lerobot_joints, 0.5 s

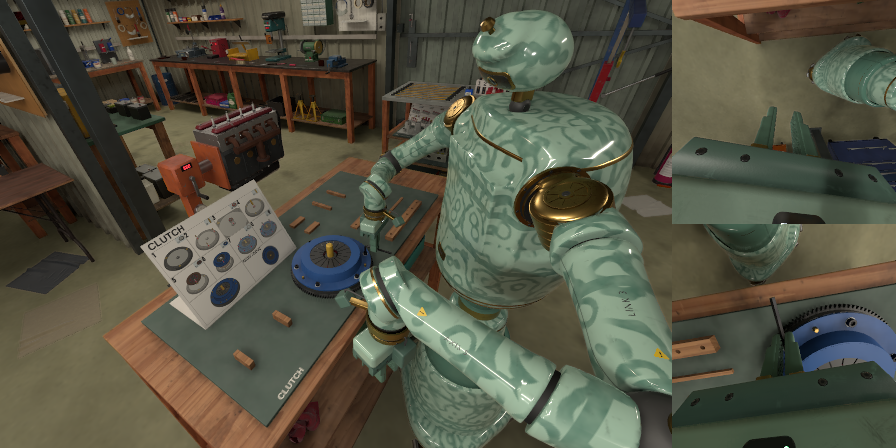R joints 45 35 -67 125 98 -127 -27, 318 -120 87, 1 4 -100, 51 86 4, 5. L joints 64 78 -62 127 121 -113 32, 347 349 208, 0 0 -100, -79 -62 0, 21. Torso joints 418. Base. Camera 399 642 750, 4 -80 -59, -100 0 -7
{"right_j1.pos": 44.8, "right_j2.pos": 35.2, "right_j3.pos": -66.7, "right_j4.pos": 125.4, "right_j5.pos": 98.4, "right_j6.pos": -127.2, "right_j7.pos": -27.2, "right_grip.pos": 4, "left_j1.pos": 64.1, "left_j2.pos": 77.9, "left_j3.pos": -62.1, "left_j4.pos": 126.8, "left_j5.pos": 121.5, "left_j6.pos": -113.0, "left_j7.pos": 32.5, "left_grip.pos": 19, "t1.pos": 418.2, "forward.pos": 0.0, "left.pos": 0.0, "turn_left.pos": 0.0}

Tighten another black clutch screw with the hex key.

{"right_j1.pos": 45.7, "right_j2.pos": 33.5, "right_j3.pos": -67.6, "right_j4.pos": 123.9, "right_j5.pos": 96.9, "right_j6.pos": -127.1, "right_j7.pos": -8.0, "right_grip.pos": 0, "left_j1.pos": 64.0, "left_j2.pos": 77.9, "left_j3.pos": -62.1, "left_j4.pos": 126.8, "left_j5.pos": 121.3, "left_j6.pos": -112.8, "left_j7.pos": 32.3, "left_grip.pos": 19, "t1.pos": 418.9, "forward.pos": 0.0, "left.pos": 0.0, "turn_left.pos": 0.0}
